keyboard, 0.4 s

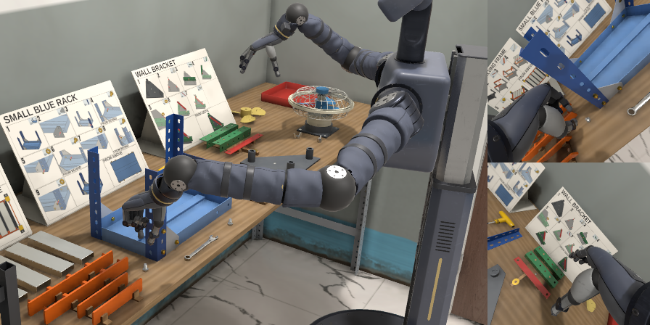R 85 578 2122, 0 100 0, -98 0 22, 96, tips 15 -12 123, 21 106 124, 4 106 125, -13 107 122, -28 104 102. L -180 746 1299, -7 100 -3, 77 3 -64, 8, tips 15 -30 124, 16 -63 125, 6 -44 74, -10 -40 66, -22 -39 60. Base. Camera 1638, 2 39 92, 100 -5 0

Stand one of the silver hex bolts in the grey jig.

L> d1 f36 e1
